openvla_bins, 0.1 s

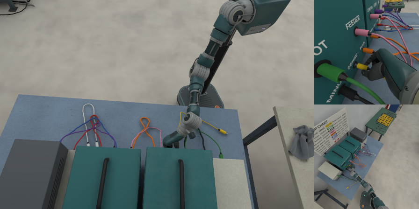R 68 268 1065, -1 93 36, -100 0 -4, 4, tips 16 34 124, 17 60 126, 7 45 62, -10 43 56, -22 42 51. Base. Camera 1108, 8 -48 -87

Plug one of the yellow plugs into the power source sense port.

128 129 127 128 128 128 0 128 128 128 128 128 128 128 128 128 128 128 128 128 128 128 128 128 128
